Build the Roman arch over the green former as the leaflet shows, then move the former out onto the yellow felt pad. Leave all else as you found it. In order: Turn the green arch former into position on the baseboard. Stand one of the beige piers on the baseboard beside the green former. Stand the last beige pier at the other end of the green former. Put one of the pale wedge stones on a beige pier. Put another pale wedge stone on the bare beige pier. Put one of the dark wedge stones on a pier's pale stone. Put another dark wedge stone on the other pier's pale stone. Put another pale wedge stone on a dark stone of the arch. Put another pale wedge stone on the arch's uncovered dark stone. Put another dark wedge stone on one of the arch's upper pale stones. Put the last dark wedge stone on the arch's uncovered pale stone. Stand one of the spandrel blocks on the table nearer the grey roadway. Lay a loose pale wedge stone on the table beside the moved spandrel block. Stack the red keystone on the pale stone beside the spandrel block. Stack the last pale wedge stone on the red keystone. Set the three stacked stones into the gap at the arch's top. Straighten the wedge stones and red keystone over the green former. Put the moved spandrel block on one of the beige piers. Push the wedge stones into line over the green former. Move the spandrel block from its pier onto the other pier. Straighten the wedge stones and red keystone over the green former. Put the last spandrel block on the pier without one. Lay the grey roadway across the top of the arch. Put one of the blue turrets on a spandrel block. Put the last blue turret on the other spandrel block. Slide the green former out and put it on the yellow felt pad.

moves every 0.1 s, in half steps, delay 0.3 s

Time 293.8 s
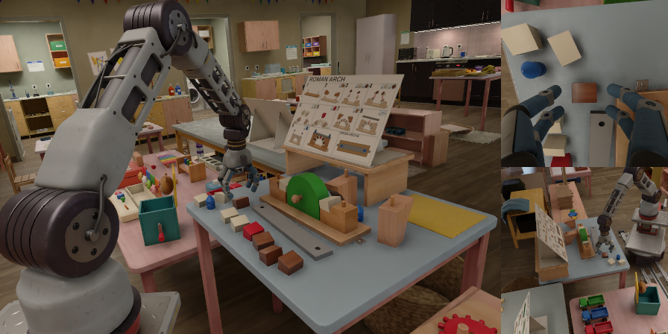C518 R484599506496600509588499547067t518458646i518542646m482542646r482459646e456479433

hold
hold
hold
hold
R500502500i500499500m500499500
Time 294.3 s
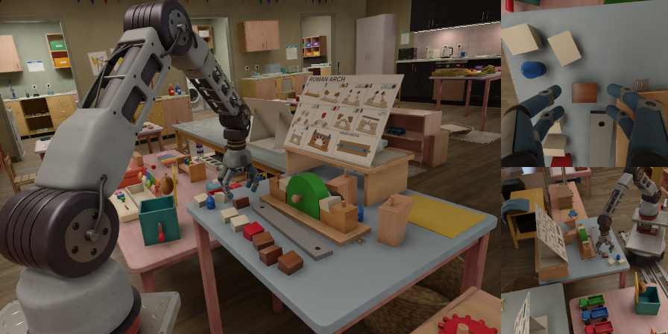C518 R484599506496600509588499547067t518458646i518542646m482542646r482459646e456479433

R500514500t500504500i500496500m500496500r500504500
R499526502499502502500t500505500i500495500m500495500r500505500
R499534502t500505500i500495500m500495500r500505500
R500534500t500505500i500495500m500495500r500505500
R500530500t500504500i500495500m500495500r500505500
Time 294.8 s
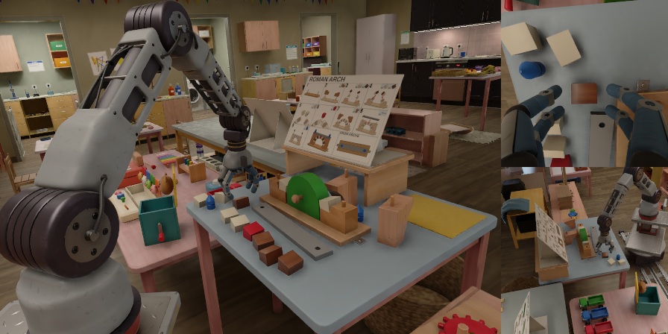C518 R484602506496600508589500546062t518461646i518539646m482539646r482461647e456480434

R500524500t500504500i500495500m500495500r500505500
R500516500t500504500i500496500m500495500r500505500
R500510500t500504500i500496500m500496500r500505500
Rt500504500i500496500m500495500r500505500
Rt500499500i500496500m500501500r500499500
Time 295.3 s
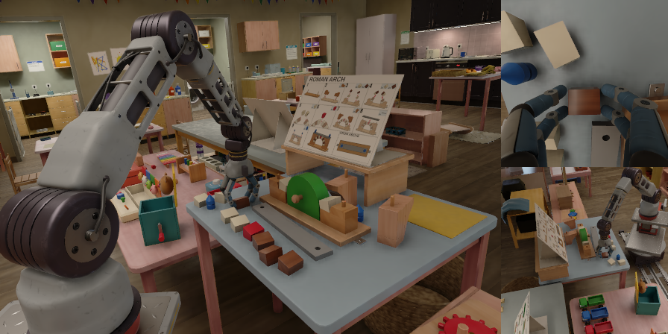C518 R484608506495600508589500546048t518468646i518532646m482532646r482468647e457484436

Rt500503500i500496500m500495500r500505499
Rt500509498i500488497m500487497r500514496
Rt500514497i500482495m500480495r500521494
R500498500t500514496i500481494m500480494r500521494
R500480500i500481495
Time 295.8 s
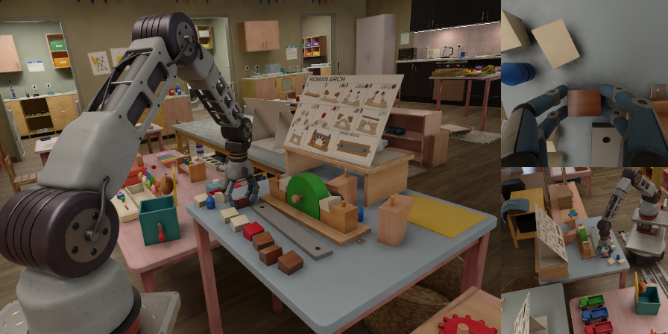C518 R484609506496600508589500546044t518470646i518530646m482530646r482470646e458484437

R501458498
R508428494497500497500
R517408486493498496500
R534400477493498496500
R550408465491498495500
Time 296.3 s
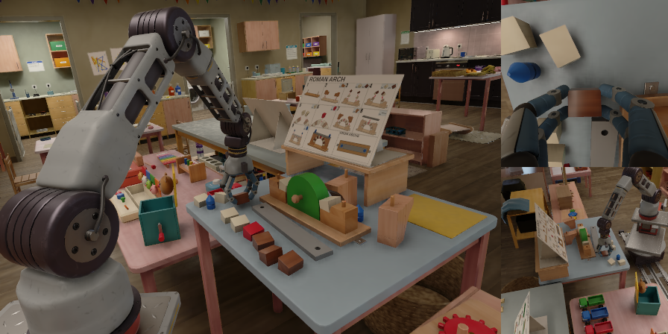C518 R484601506496600508589500546042t518471646i518529646m482529646r482471646e456480433

R564424455491498495500
R573438447491498495500
R583454440491498495500
R588464437491498495500
R589474435491498495500
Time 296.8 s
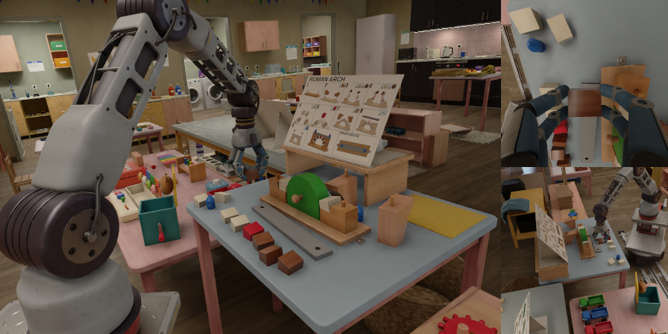C518 R500578495501600500588499548042t518471646i518529646m482529646r482471646e457472423

R589476435491498495500
R591478436491498495500
R591480434491500495500
R591488434491500495500
R591496436493498496500
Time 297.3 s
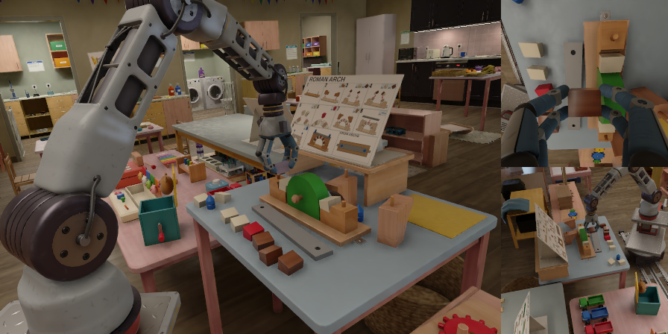C518 R521572479504600494587499549042t518471646i518529646m482529646r482471646e465470416

R584516438493498496500
R573534445491498495500
R553550462493498496500
R532556478495498496500
R514548490497500497500
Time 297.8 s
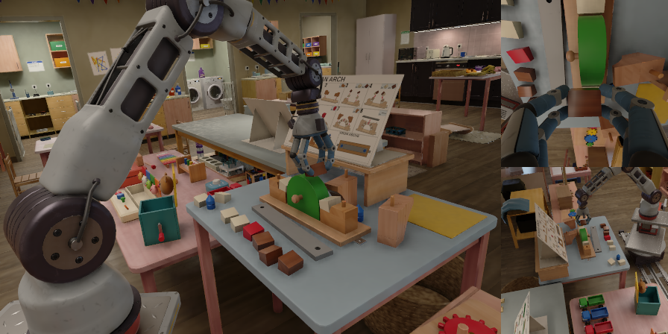C518 R545575462508599486586500550042t518471646i518529646m482529646r482471646e476474412

R505536497497500497500
R500520500
R498510501
hold
hold
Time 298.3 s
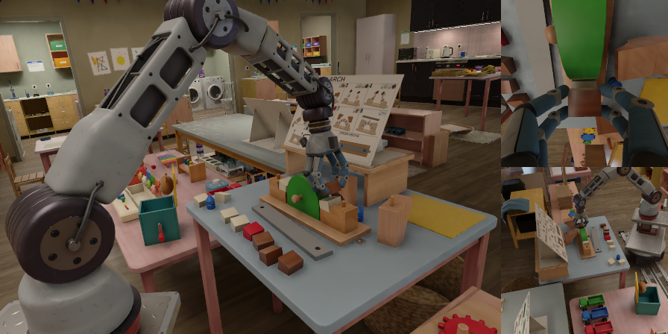C518 R548584460510598484586500551042t518471646i518529646m482529646r482471646e480478414

hold
hold
hold
hold
hold
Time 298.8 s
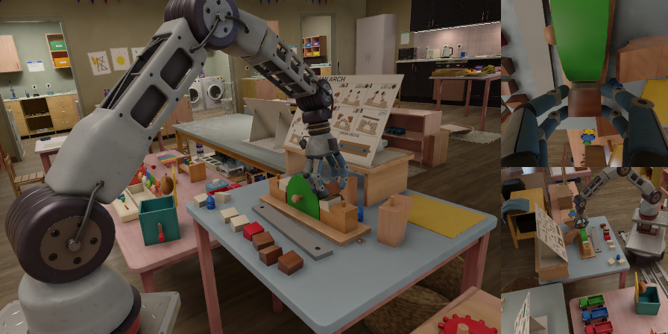C518 R548584460510598484586499551042t518471646i518529646m482529646r482471646e480478414

hold
hold
hold
hold
hold
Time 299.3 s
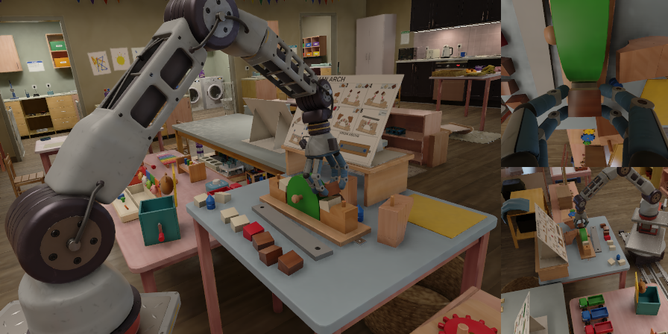C518 R548584460510598484586499551042t518471646i518529646m482529646r482471646e480478414

R499506502
R499512504
R499516504
R499512502
R499510502
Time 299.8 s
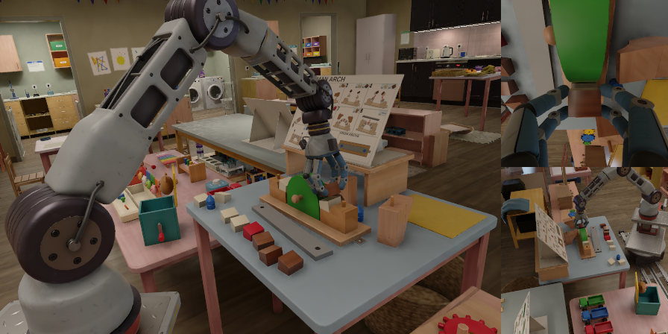C518 R548585460510598484586500551042t518471646i518529646m482529646r482471646e480479414

R499506502
hold
hold
hold
hold
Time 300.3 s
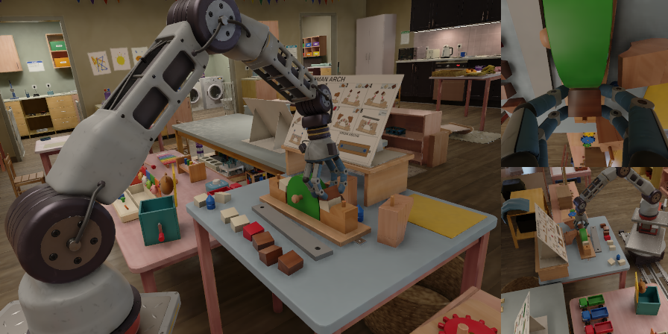C518 R547588461510598484586499551042t518471646i518529646m482529646r482471646e481480415

hold
hold
hold
hold
hold
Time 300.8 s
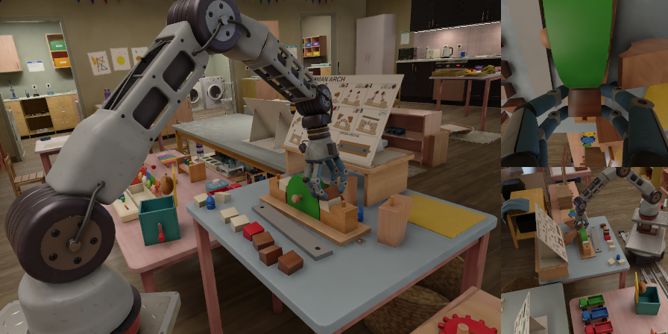C518 R547588461510598484586499551042t518471646i518529646m482529646r482471646e481480415

hold
hold
Rm500480494r500519495
hold
hold
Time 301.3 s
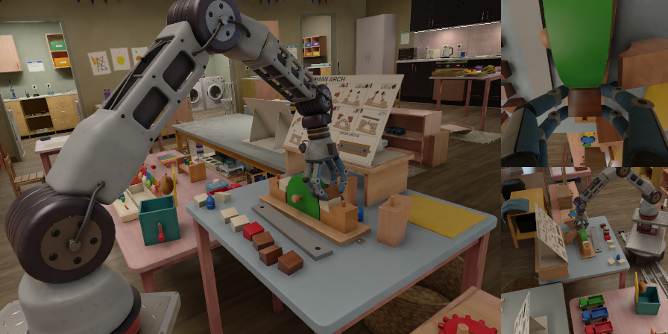C518 R547588461510598484586499551042t518471646i518529646m482529646r482471646e481480415

hold
hold
hold
hold
hold
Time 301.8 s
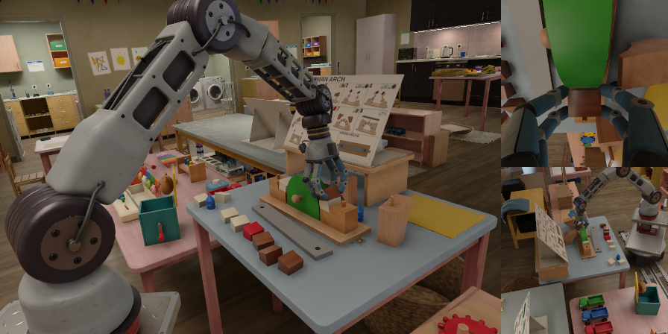C518 R547588461510598484586499551042t518471646i518529646m482529646r482471646e481480415

hold
hold
hold
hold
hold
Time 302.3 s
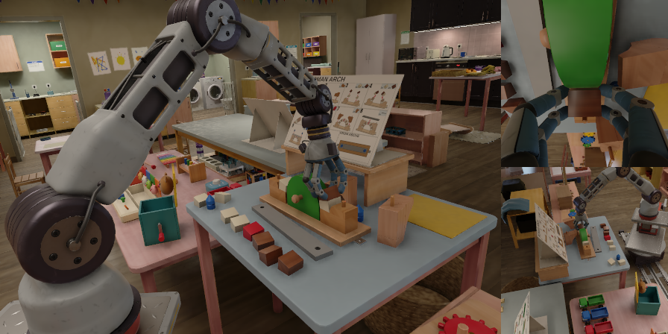C518 R547588461510598484586499551042t518471646i518529646m482529646r482471646e481480415

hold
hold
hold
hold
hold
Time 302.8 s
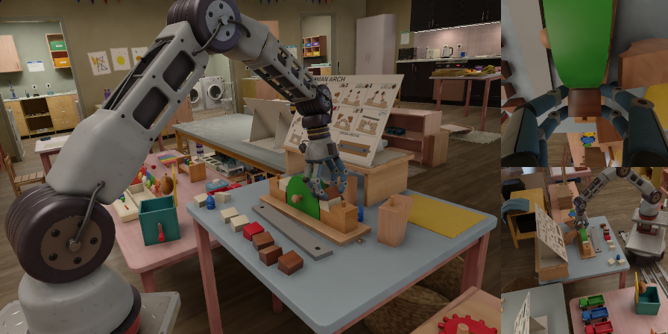C518 R547588461510598484586499551042t518471646i518529646m482529646r482471646e481480415

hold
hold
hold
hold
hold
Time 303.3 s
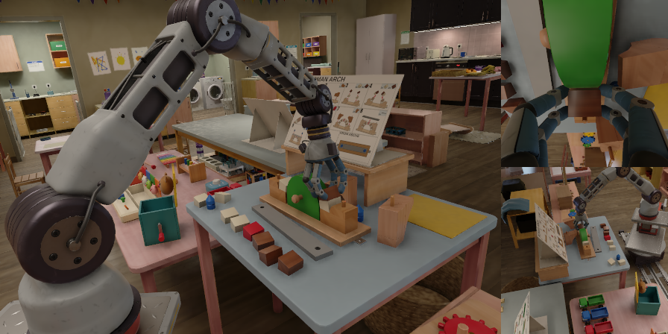C518 R547588461510598484586499551042t518471646i518529646m482529646r482471646e481480415

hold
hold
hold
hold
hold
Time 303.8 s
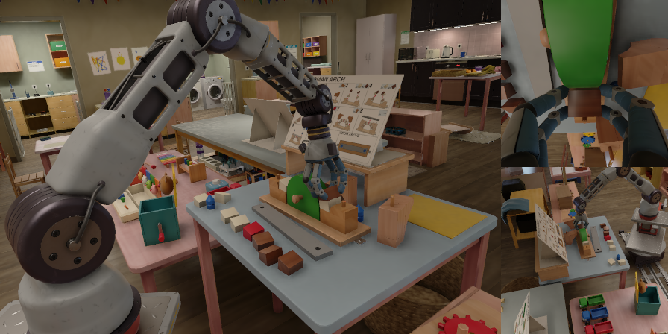C518 R547588461510598484586499551042t518471646i518529646m482529646r482471646e481480415

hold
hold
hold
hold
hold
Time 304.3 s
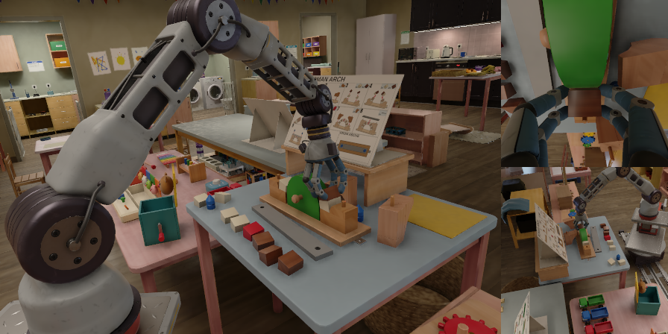C518 R547588461510598484586499551042t518471646i518529646m482529646r482471646e481480415

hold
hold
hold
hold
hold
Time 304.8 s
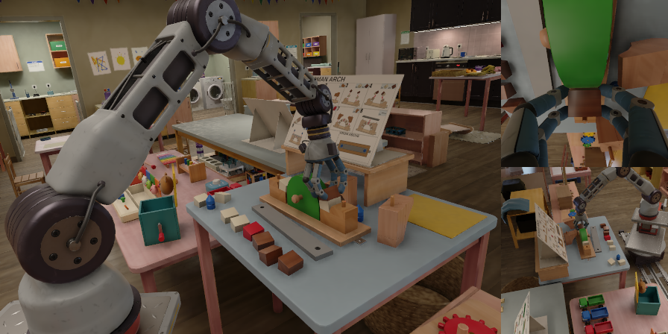C518 R547588461510598484586499551042t518471646i518529646m482529646r482471646e481480415

Rt500509498i500486497m500486497r500513498
Rt500503499i500496499m500496499r500504499
Rt500499500i500501500m500501500r500500499
Rr500499500
Rt500499500
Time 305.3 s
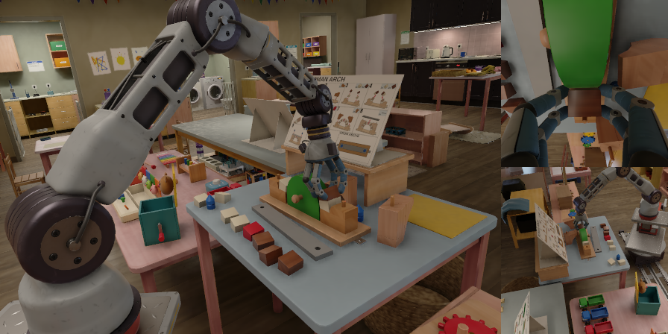C518 R547588461510598484586499551043t518470646i518529646m482530646r482470646e481480415

Ri500501500m500501500r500499500
Rt500497500i500503500m500503500r500497500
Rt500493500i500508500m500508500r500493500
Rt500490500i500510500m500510500r500490500
R500496500
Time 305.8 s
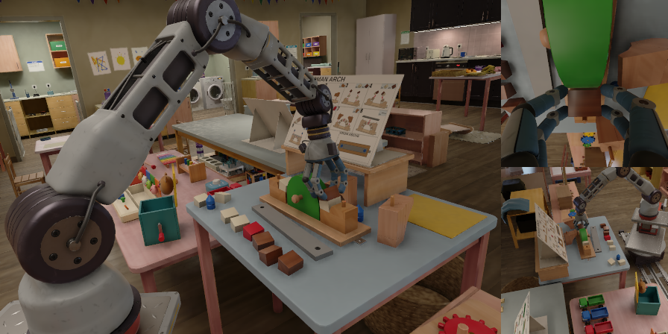C518 R547588461510598484586499551048t518468646i518532646m482532646r482468646e481480415

R498478499500502500500m500504500
R494456498
R476438489502504501500
R454436480503506503500
R428460468505506504500
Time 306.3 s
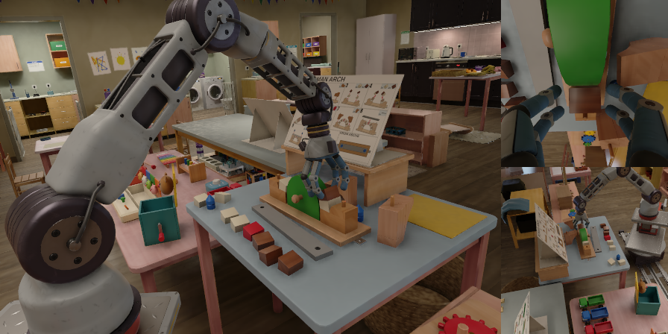C518 R547582461510598484587499550067t518458646i518541646m482541646r482459646e479478414

R410496460506506502500
R403524456506508502500
R404538458505508504500
R408544459505508504500
R408546459503508503500
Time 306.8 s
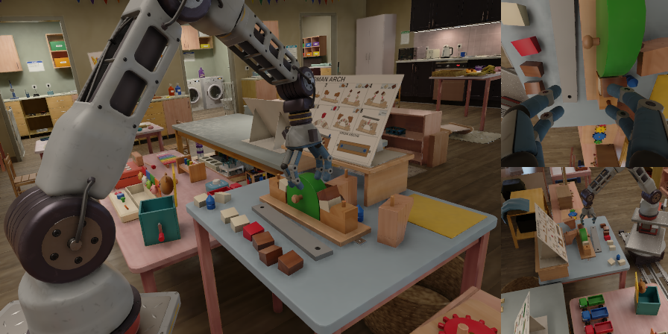C518 R526578451508599488590499544068t518458646i518542646m482541646r482458646e467464404

R415550462503506503500
R423552466503506503500
R439550473505506504500
R456550480
R476542489501502502500
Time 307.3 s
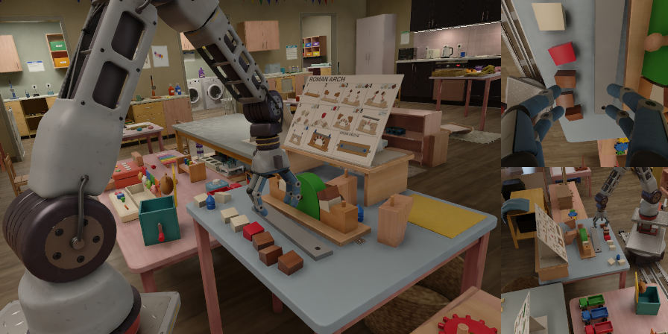C518 R506589443505599491592499540068t518458646i518542646m482541646r482458646e459459400

R489530495
R498518499502502501500
hold
R500502500
hold
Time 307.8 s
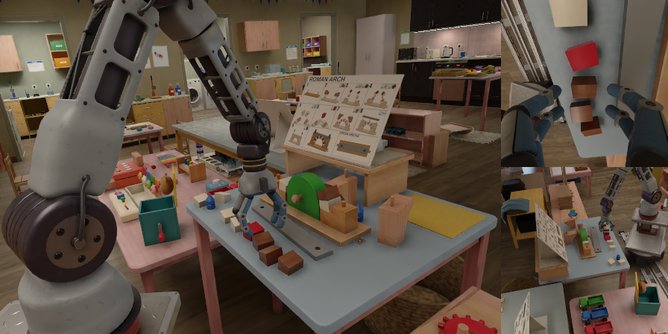C518 R500599440503600493593499537068t518458646i518542646m482541646r482458646e460460403

hold
hold
hold
hold
hold
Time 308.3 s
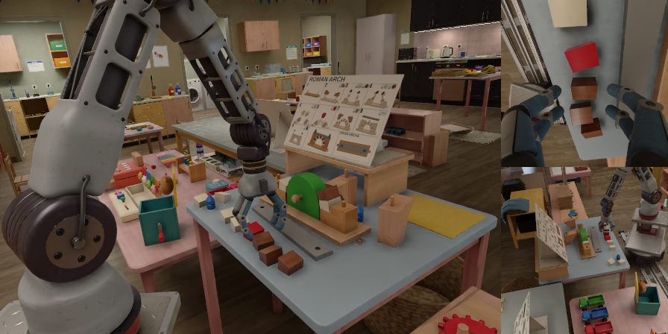C518 R500599440503600493593499537068t518458646i518542646m482541646r482458646e460461403

hold
hold
hold
hold
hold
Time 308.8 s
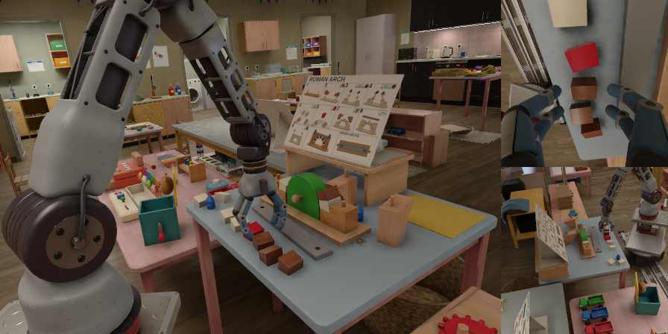C518 R500599440503600493593499537068t518458646i518542646m482541646r482458646e460461403

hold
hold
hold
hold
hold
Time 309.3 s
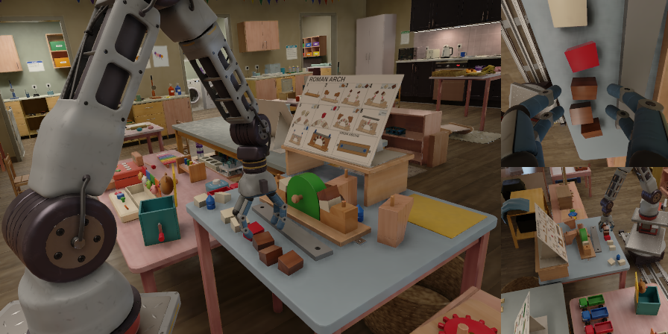C518 R500599440503600493593499537068t518458646i518542646m482541646r482458646e460461403

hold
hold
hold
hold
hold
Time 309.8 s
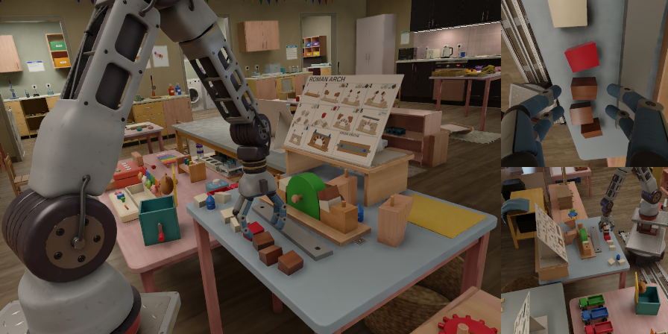C518 R500599440503600493593499537068t518458646i518542646m482541646r482458646e460461403

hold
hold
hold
R500502500t500501500i500500501r500501500
R500514500t500504500i500496500m500496500r500504500
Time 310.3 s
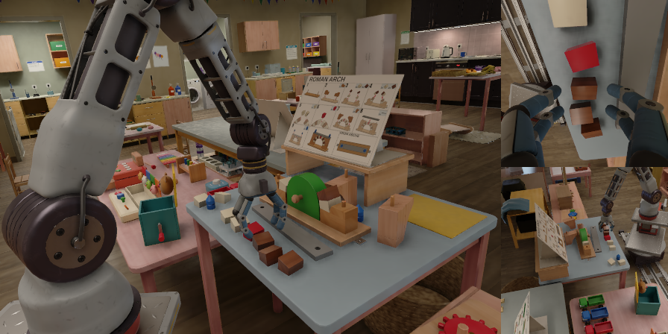C518 R500599440503600493593499537068t518458646i518542646m482541646r482458646e460461403

R500526500t500505500i500495500m500495500r500505500
R500534500t500505500i500495500m500495500r500505500
R500534500t500505500i500495500m500495500r500505500
R500532500t500504500i500495500m500495500r500505500
R500524500t500505500i500495500m500495500r500505500
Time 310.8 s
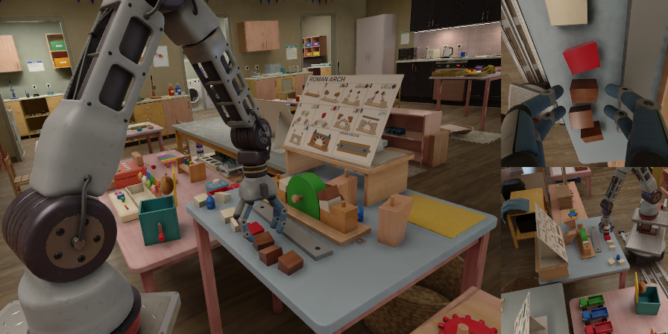C518 R500603440503600493593499537059t518463646i518538646m482537646r482463646e462463405

R500516500t500504500i500495500m500495500r500505500
R500508500500498500500t500504500i500495500m500495500r500505500
R500504500t500504500i500495500m500495500r500505500
Rt500501500i500497500m500497500r500503500
Rt500506499i500489498m500490498r500511498
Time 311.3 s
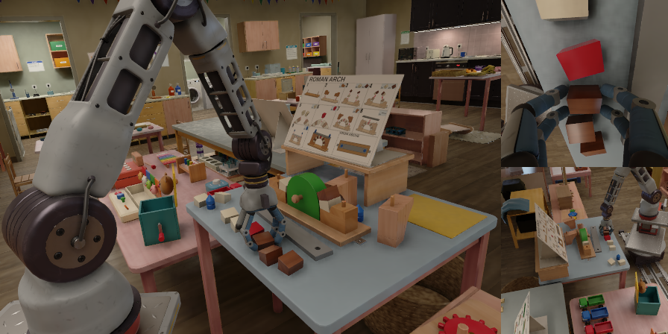C518 R500609440503600493593500537046t518469646i518531647m482531646r482469646e465466408

Rt500512497i500482495m500482495r500518495
Rt500514496i500479494m500480494r500521494
R500498500i500480494
R500482500
R501460502
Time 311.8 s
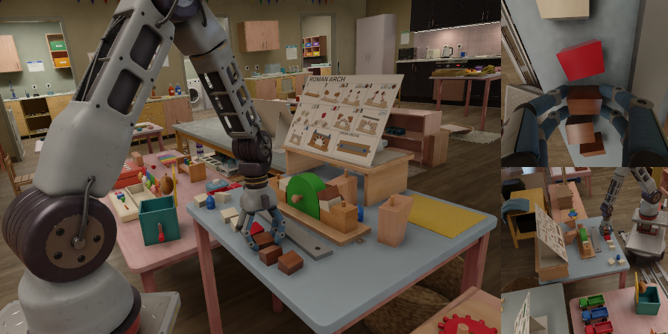C518 R500609440503600493593500538042t518471646i518529646m482529646r482471646e465466408

R507436512504498501500
R511420524507496504500
R521414542509496505500
R528420561509494505500
R534432575508494507500
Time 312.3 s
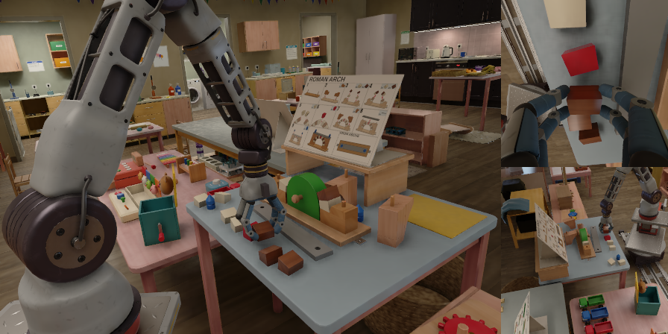C518 R501597442502600495592500539042t518471646i518529646m482529646r482471646e460460402

R538442582508494507500
R540454587509496505500
R540458589511496503500
R541464592511494505500
R543466592511494505500
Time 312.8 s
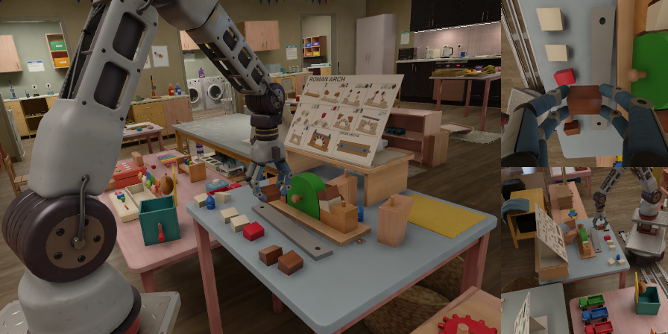C518 R509580461498600503590501543042t518471646i518529646m482529646r482471646e460461403

R542474594509494505500
R543482592510496503500
R540504589510496503500
R535522578510496503500
R525542556510496503500
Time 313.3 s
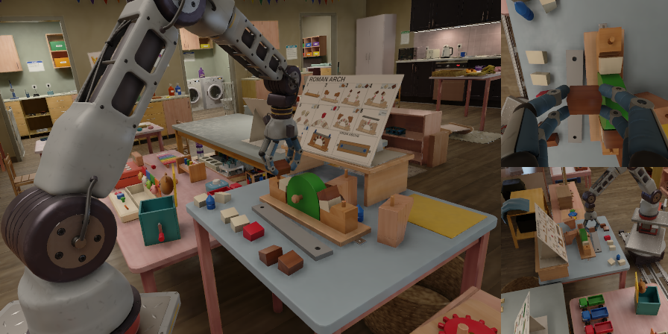C518 R519572486493599511588501548042t518471646i518529646m482529646r482471646e468470414

R516550530508496502500
R507544512
R503532503
R500518500502500499500
hold
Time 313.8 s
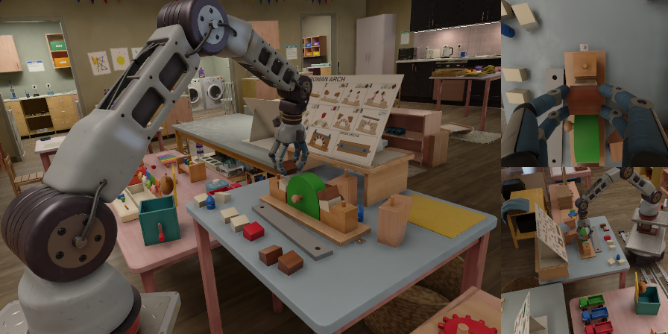C518 R525582498490598517586500551042t518471646i518529646m482529646r482471646e475481422

R498502499
hold
hold
hold
hold
